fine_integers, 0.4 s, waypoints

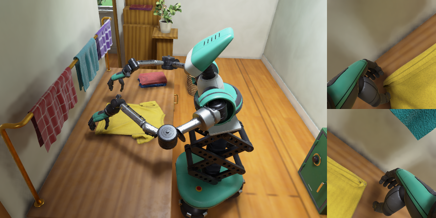R 661 -192 907, 11 -1 -99, 99 -8 11, 50, tips 15 15 124, 21 79 126, 4 79 125, -13 80 122, -27 82 109. L 718 125 849, 11 -1 -99, -99 9 -11, 50, tips 15 -15 124, 21 -79 125, 4 -80 125, -13 -79 121, -27 -81 109. Base. Camera 403 1166 1737, -4 -81 -59, -100 3 2
66101,-19240,90737,22482,20676,1182,4952,1478,1485,12411,2125,7936,12556,410,7939,12522,-1298,7981,12192,-2739,8152,10924,71790,12502,84891,-20629,22610,-1219,4977,1495,-1454,12417,2101,-7886,12517,381,-7975,12490,-1274,-7943,12132,-2741,-8138,10922,0,0,0

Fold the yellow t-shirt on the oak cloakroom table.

70624,-15980,85534,22662,20850,852,4939,1491,1459,12412,2121,7956,12557,414,7945,12518,-1296,8001,12194,-2733,8171,10921,73114,12291,84252,-20809,22797,-850,4971,1508,-1424,12418,2097,-7907,12519,385,-7982,12486,-1271,-7953,12135,-2736,-8191,10918,7,1,0
